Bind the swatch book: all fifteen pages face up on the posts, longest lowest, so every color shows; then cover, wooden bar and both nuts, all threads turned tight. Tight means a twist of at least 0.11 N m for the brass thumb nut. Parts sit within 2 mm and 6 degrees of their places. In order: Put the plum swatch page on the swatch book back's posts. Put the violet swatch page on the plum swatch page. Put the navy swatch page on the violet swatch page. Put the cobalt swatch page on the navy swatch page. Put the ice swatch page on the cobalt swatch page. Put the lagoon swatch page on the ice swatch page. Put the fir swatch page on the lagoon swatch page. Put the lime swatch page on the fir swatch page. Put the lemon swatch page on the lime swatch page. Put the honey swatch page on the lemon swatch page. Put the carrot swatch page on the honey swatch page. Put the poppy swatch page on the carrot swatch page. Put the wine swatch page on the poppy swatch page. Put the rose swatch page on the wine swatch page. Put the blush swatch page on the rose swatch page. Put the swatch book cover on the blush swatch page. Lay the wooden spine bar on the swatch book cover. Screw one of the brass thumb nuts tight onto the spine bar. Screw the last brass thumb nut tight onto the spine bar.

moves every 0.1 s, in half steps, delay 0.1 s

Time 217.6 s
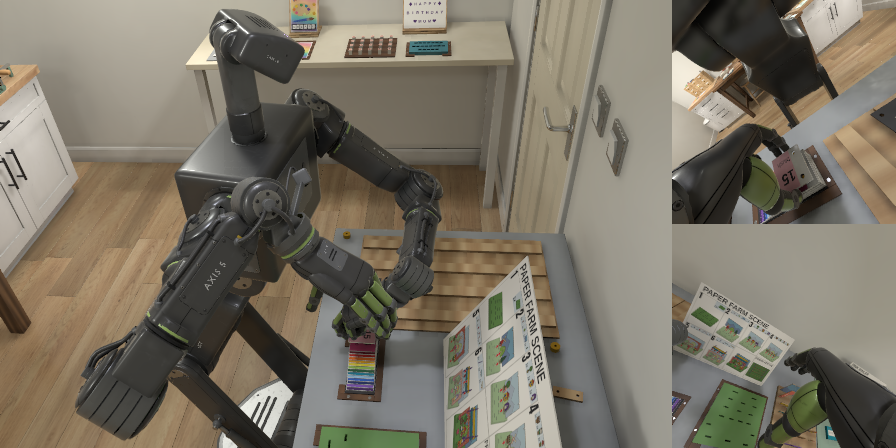C539 R489663399500600500595500470096t515488623i521606624m504606625r487607622l472604602e417655363 L491753466497600502599503487055t515489625i524419626m506419625r490459560l479460554e529708531

L501500502
L498500501
L496500501
L497500503
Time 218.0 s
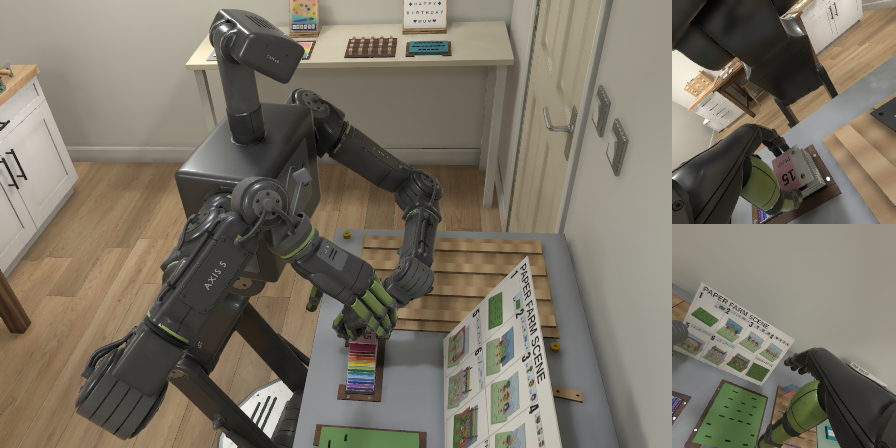C539 R489663399500600500595500470096t515488623i521606624m504606625r487607622l472604602e417655363 L491753466497600502599503487055t515489625i524419626m506419625r490459560l479460554e529708530

L499500504
L501502502
L499502502
L499502502
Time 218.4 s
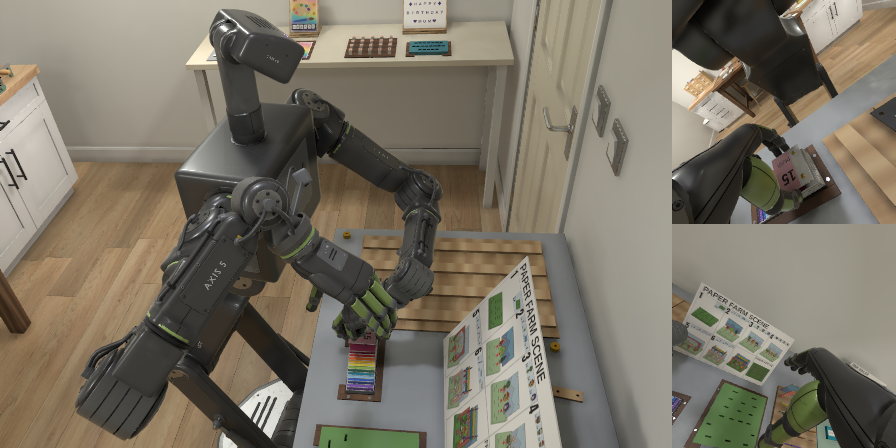C539 R489663399500600500595500470096t515488623i521606624m504606625r487607622l472604602e417655363 L491754466497600502599503487055t515489625i524419626m506419625r490459560l479460554e529708531

L499500502
hold
hold
L499504502
L499510502
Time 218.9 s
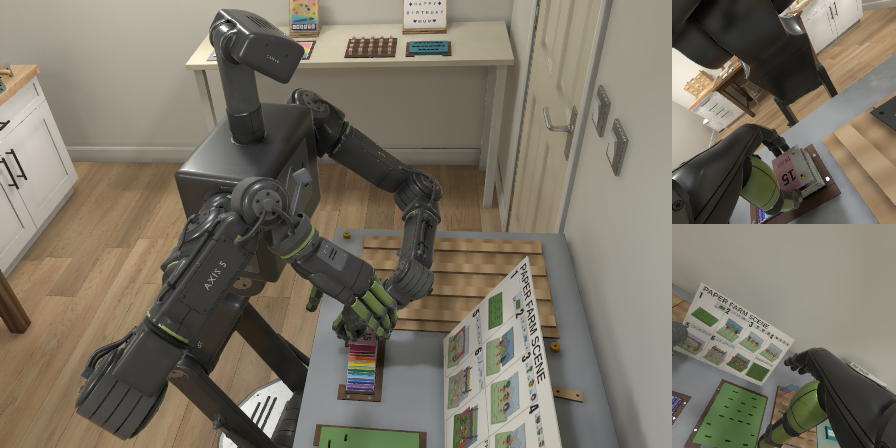C539 R489663399500600500595500470096t515488623i521606624m504606625r487607622l472604602e417655363 L491754466497600502599503487055t515489625i524419626m506419625r490459560l479460554e528708531

L499514502
L499514502
L498508501
hold
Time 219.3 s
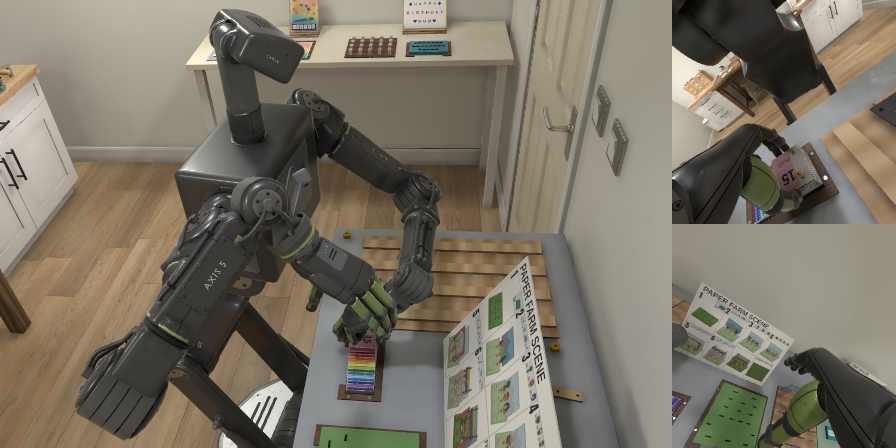C539 R489663399500600500595500470096t515488623i521606624m504606625r487607622l472604602e417655363 L491757466497600503599503487055t515489625i524419626m506419625r490459560l479460554e528710531

hold
hold
L499500502t500497500i500501500m500501500
Lt500501500i500501500m500501500
Lt500502500i500498500m500498500
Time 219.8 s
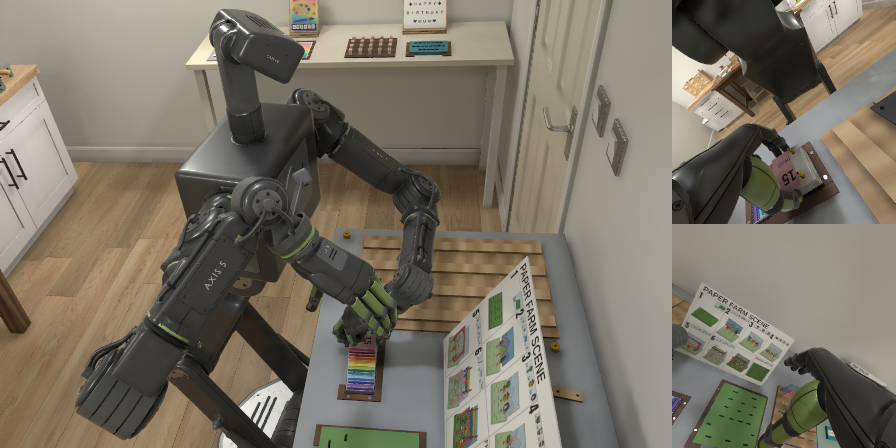C539 R489663399500600500595500470096t515488623i521606624m504606625r487607622l472604602e417655363 L491757466497600502599503487055t515489625i524419626m506419625r490459560l479460554e528710531

L501498502t500504500i500495500m500496500
L501496502m500495500
L499492502t500502500i500496500m500496500r500500501l500500501
L499486502r500500502l500500502
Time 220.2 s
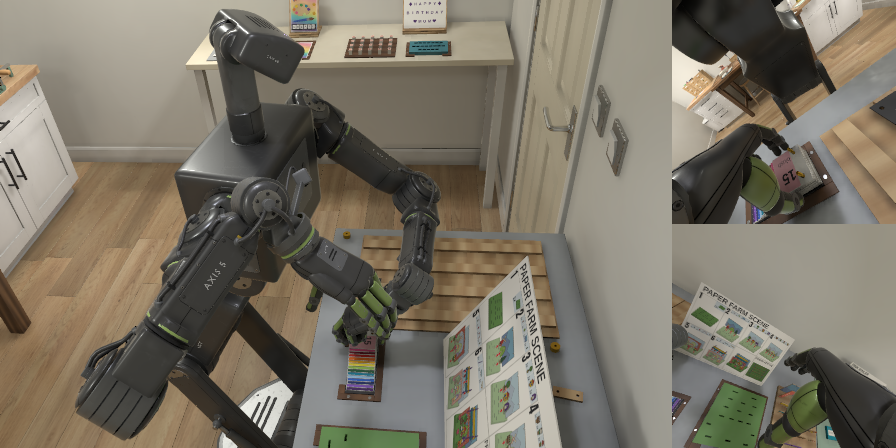C539 R489663399500600500595500470096t515488623i521606624m504606625r487607622l472604602e417655363 L491757466497600502599503487063t515493625i524415626m506415625r490459560l479460554e528710531

L499478502r500500503l500500503
L500466506499496498500r500500503l500500502
L499456511499492498500l500500502
L502456520500482500500r500500502
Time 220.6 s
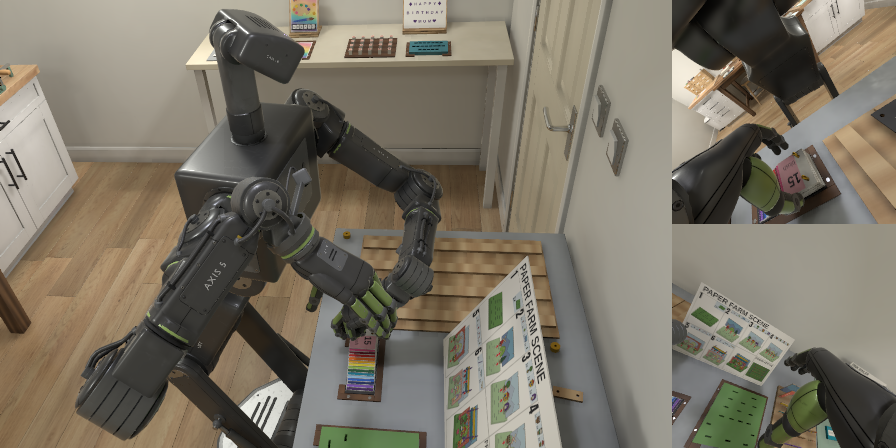C539 R489663399500600500595500470096t515488623i521606624m504606625r487607622l472604602e417655363 L491751466498600502599502489065t515493625i524413626m506414625r490459563l478460557e529708531

L504466534500470500500
L506480546500458500500r500500502l500501501
L509492556498450501500r500501501
L508498560498446501500
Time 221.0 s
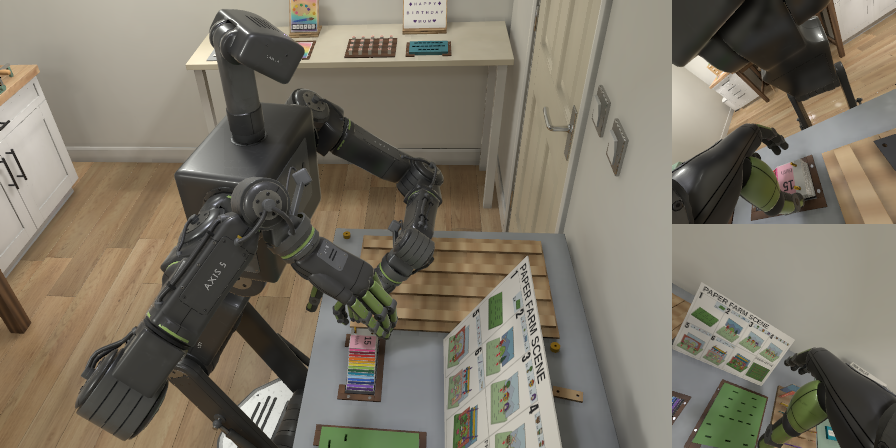C539 R489663399500600500595500470096t515488623i521606624m504606625r487607622l472604602e417655363 L492745474498600502599502514065t515493625i524413626m506414625r490459565l478460559e531707542

L508498560499446498500l501500501
L507500558499446498500
L507500558500444500500
L508500560500444500500
